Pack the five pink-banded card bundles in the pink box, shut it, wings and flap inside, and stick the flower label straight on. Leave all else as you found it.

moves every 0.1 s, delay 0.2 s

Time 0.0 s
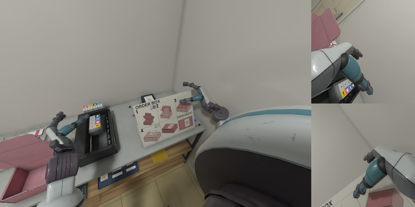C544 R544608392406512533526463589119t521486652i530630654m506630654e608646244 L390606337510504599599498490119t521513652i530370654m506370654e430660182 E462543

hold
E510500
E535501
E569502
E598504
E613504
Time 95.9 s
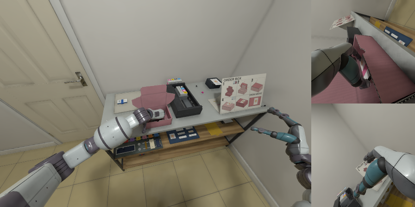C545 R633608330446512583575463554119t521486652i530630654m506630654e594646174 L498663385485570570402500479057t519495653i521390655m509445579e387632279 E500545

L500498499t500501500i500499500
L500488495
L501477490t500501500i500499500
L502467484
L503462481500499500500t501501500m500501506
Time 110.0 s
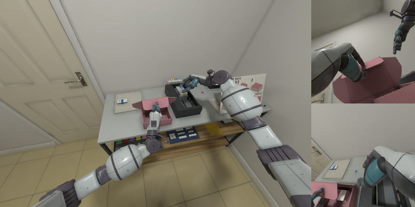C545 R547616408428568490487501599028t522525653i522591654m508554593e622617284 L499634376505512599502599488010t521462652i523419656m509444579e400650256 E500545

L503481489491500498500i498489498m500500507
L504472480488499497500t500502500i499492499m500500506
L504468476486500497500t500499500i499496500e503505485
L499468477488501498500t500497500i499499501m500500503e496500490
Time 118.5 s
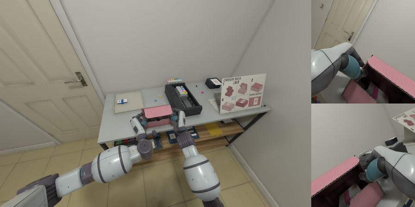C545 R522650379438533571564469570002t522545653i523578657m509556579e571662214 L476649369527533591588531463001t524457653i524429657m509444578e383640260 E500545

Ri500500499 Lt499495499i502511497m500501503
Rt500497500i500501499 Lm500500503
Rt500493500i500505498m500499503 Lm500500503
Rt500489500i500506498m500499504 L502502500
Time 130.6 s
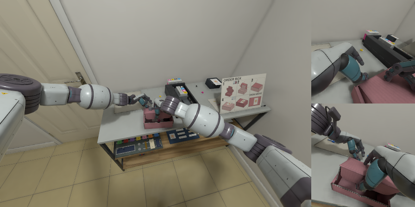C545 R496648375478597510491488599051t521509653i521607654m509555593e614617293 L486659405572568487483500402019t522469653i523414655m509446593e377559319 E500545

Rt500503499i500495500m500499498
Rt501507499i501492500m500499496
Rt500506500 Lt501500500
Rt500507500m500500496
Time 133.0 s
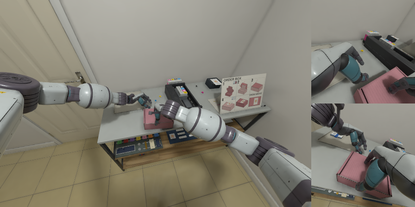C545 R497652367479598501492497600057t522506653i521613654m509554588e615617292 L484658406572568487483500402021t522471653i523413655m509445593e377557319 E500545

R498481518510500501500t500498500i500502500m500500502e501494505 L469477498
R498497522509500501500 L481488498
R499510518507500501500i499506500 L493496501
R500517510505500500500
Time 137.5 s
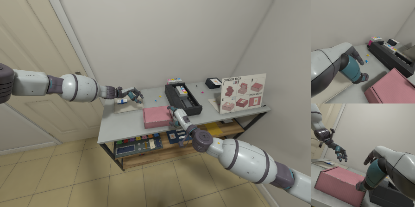C545 R521636359455564562484426565053t521507653i521608655m509554593e646611247 L467645408572568487483500402022t522471653i523413655m509445593e370543314 E500545

R505488496506493504500e492517475
R504490497505494503500e489521476
R504489497506495503500e488519478
R504489498506495503500e494509487
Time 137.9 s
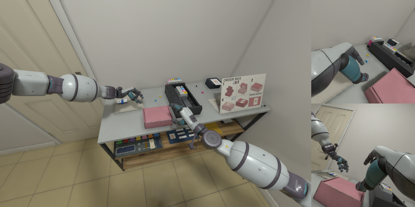C545 R523627357443552563481417552053t521507653i521608655m509554593e647614236 L467645408572568487483500402022t522471653i523413655m509445593e370543315 E500545

R504489498505495503500e507489503
R503489497505494503500e520470518
R504486497506494503500e524462524
R502488497505494503500e520464523
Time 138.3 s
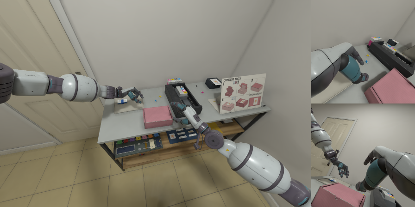C545 R525623356436545562481412544053t521507653i521608655m509554593e646617232 L467645408572568487483500402022t522471653i523413655m509445593e370543315 E500545

R501491497504495502500e515468523
R502493498504496501500e513469521
R501496498503497501500e511470522
R500494499502497502500e510468524
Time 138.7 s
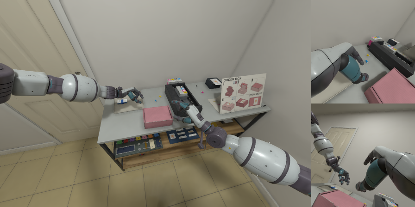C545 R526617354429538560481408535053t521507653i521608655m509554593e654602241 L467645408572568487483500402022t522471653i523413655m509445593e370543314 E500545

R502495499502497501500e508469522
R503497500e505480512
R502499500e502493504
Re500499501
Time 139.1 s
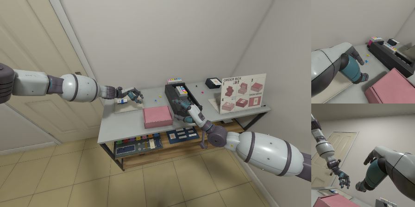C545 R526615353426534559481407530053t521507653i521608655m509554593e658589250 L467646408572568487483500402022t522471653i523413655m509445593e370543315 E500545

hold
R498500500500501500500
R490508495500505500500
R481514489500510500500
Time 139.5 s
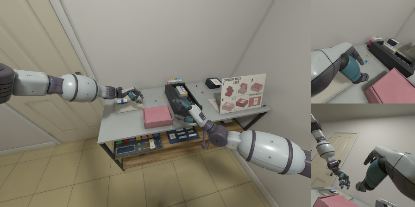C545 R527614353426534558481407530053t521507653i521608655m509554593e659587251 L467645408572568487483500402022t522471653i523413655m509445593e370543315 E500545

R473519484500515500500
R468522481500518500500
R465525480500519499500e467558493
R465525481500520499500e461560493
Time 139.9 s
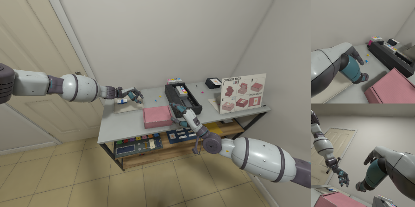C545 R520620349434534567485407533053t521507653i521608655m509554593e654598249 L467646408572568487483500402022t522471653i523413655m509445593e370543314 E500545

R465525482500520499500e453561490
R464525482500519499500e447560487
R464525481500519499500e441558484
R466524481500519500500e438554482
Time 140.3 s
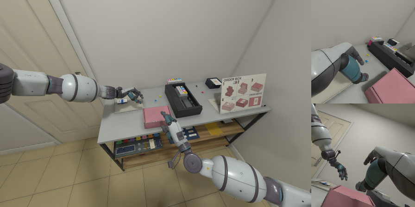C545 R506630342457534583495407536053t521507653i521608655m509554593e638623245 L467645408572568487483500401022t522471653i523413655m509445593e370543314 E500545

R471519485500516500500
R477515489500512499500
R488508494
R497503498500502500500
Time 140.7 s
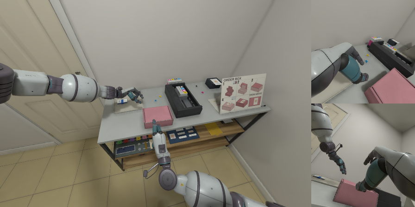C545 R493640335480534592504407536053t521507653i521608655m509554593e613645238 L467645408572568487483500402022t522471653i523413655m509445593e370543315 E500545

hold
hold
hold
L499500500501500500500
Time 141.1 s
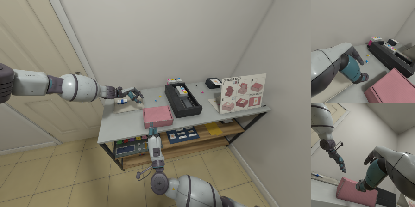C545 R490642333486534593506407535053t521507653i521608655m509554593e606649236 L467645408572568487483500402022t522471653i523413655m509445593e370543314 E500545

L499499499502501500500
L498497498502502499500
R500500500 L497495498503503498500e497499498
L496494498505503498500e497498498
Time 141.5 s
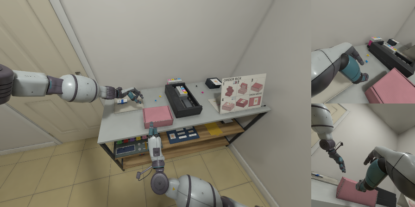C545 R490642333485534593505407535053t521507653i521608655m509554593e607649236 L466645408572568488482501402022t522471653i523413655m509445593e369544314 E500545

L495492499507503497500e495499496
L493489499508504497500e494500494
L490489500510503497500e493501494
L490486502512503496500e493500494
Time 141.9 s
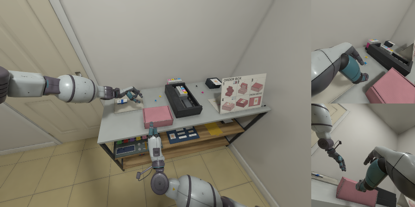C545 R490642333485534593506407535053t521507653i521608655m509554593e606649236 L465642407574567490478509403022t522471653i523413655m509445593e368543312 E500545

L488487503513502496500e492502494
L486484506515500496500e491501492
L484483507516499496500e492501492
L482482509516497497500e492501492
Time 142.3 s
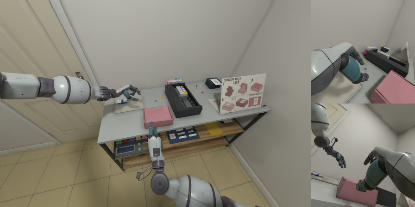C545 R490642333485534593505407535053t521507653i521608655m509554593e607649236 L461637408576565496475524406022t522471653i523413655m509445593e364543310 E500545

L479483511517495498500e492501492
L479484512517494499500e493501493
L478485512516493499500e493501494
L478487512514493500500e493502494
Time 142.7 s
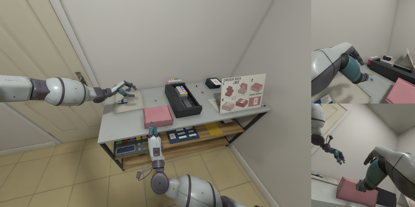C545 R490642334485534593505407535053t521507653i521608655m509554593e607649236 L452629413579560517480550416022t522471653i523413655m509445593e360544306 E500545

L478489511512492501500e494502494
L480488510511492501500e495500494
L483492507509494502500e496501496
L487497505507495502500e497502497
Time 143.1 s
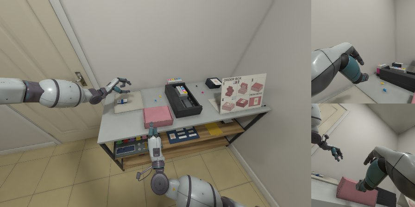C545 R490642333485534593505407535053t521507653i521608655m509554593e607649236 L443622419575554538488567427022t521471653i523413655m509445593e358543303 E500545

L491496505505496501500e498501498
hold
hold
hold
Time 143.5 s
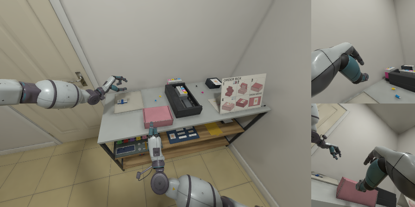C545 R490642333485534593505407535053t521507653i521608655m509554593e607649236 L436619423570551549492575434022t522471653i523413655m509445593e356543302 E500545

L500499500
hold
hold
hold
L500500499
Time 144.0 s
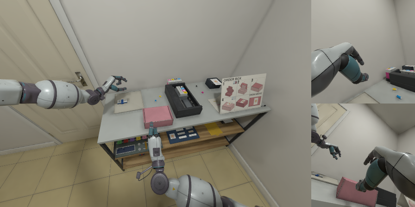C545 R490642333485534593505407535053t521507653i521608655m509554593e607649236 L436619423570551550492575434022t522471653i523413655m509445593e356544301 E500545

hold
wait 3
B501498500
B502495499
B503493498
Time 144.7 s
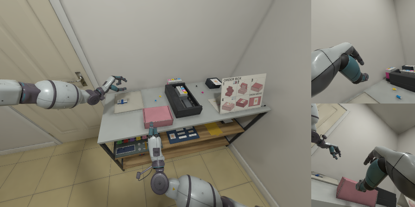C545 R490642333485534593505407535053t521507653i521608655m509554593e607649236 L436619422570551550492575434022t522471653i523413655m509445593e356544301 E500545

B504490497
B506488497
B507485497
B508483496
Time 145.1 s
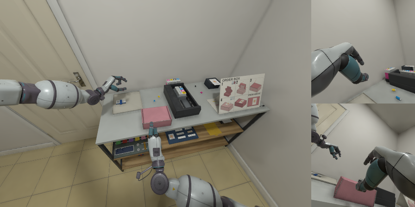C545 R490642333486534593505407535053t521507653i521608655m509554593e607649236 L436619423570551550492575434022t522471653i523413655m509445593e356544301 E500545

B509481496
B510479495
B510476494
B511474494
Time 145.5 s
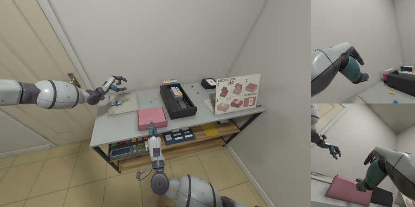C545 R490642333486534593505407535053t521507653i521608655m509554593e607649236 L436619422570551550492575434022t522471653i523413655m509445593e356544301 E500545

B512473494
B513471493
B514469493
B515467493
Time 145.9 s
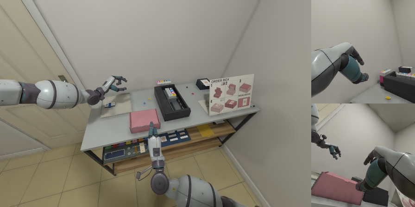C545 R490642333485534593505407535053t521507653i521608655m509554593e607649236 L436619423570551550492575434022t522471653i523413655m509445593e356544301 E500545

B516466492
B516465491
B516464491
B516463491
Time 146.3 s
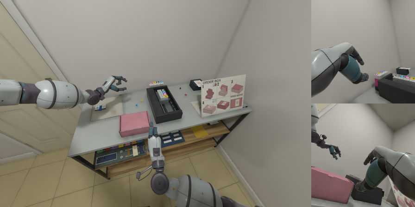C545 R490642333485534593505407535053t521507653i521608655m509554593e607649236 L436619422570551550492575434022t522471653i523413655m509445593e356544301 E500545

B517462491
B518461491
B518460491
B518460491
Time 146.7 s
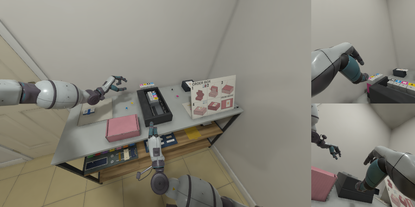C545 R490642333485534593505407535053t521507653i521608655m509554593e607649236 L436619423570551550492575434022t522471653i523413655m509445593e356544301 E500545

B518460491
B518459491
B518459490
B518460490
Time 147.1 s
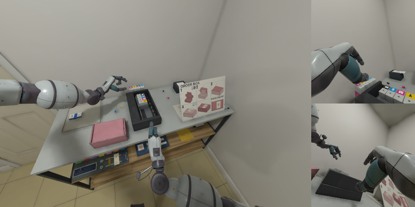C545 R490642333485534593505407535053t521507653i521608655m509554593e606649236 L436619422570551550492575434022t522471653i523413655m509445593e356544301 E500545

B518461491
B517461491
B517462491
B517463491
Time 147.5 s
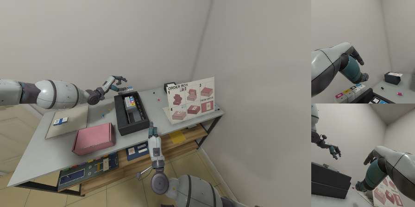C545 R490642333485534593506407535053t521507653i521608655m509554593e606649236 L436619422570551550492575434022t522471653i523413655m509445593e356544301 E500545

B516464492
B515465492
B515466492
B515468492
